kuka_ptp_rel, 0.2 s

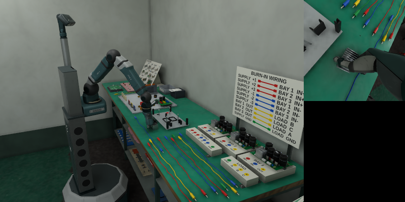R joints 56 37 107 36 49, 352 -364 817, 16 57 -80, -20 -78 -60, 0, tips 77 34 109, 21 43 116, 6 36 74. Torso joints 581. Base. Camera -325 -1685 1527, 45 83 -33, 88 -48 -3

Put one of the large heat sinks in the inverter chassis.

PTP_REL {A1 -0.01, A2 -0.07, A3 0.07, A4 -0.01, A5 0.00}
SET_thumb({thumb_x 15.7, thumb_y -21.8, thumb_z -3.1})
SET_index({index_x -0.5, index_y 0.1, index_z 1.4})
